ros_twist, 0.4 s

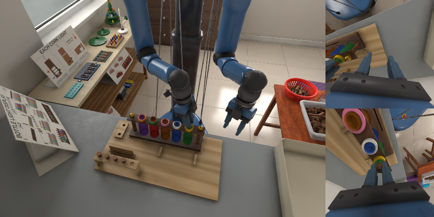R 395 110 178, 7 25 -97, -97 26 0, 18. L 398 289 198, 18 -10 -98, 48 88 0, 46. Base. Camera 936 157 855, -65 -20 -74, -26 96 -3

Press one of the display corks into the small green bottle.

right_twist: {linear: {x: 0.000, y: 0.000, z: -0.002}, angular: {x: 0.00, y: 0.00, z: 0.00}}
right_gripper: {position: 0.033}
left_twist: {linear: {x: 0.000, y: 0.000, z: 0.000}, angular: {x: 0.00, y: 0.00, z: 0.00}}
left_gripper: {position: 0.046}
cmd_vel: {linear: {x: 0.000, y: 0.000}, angular: {z: 0.000}}
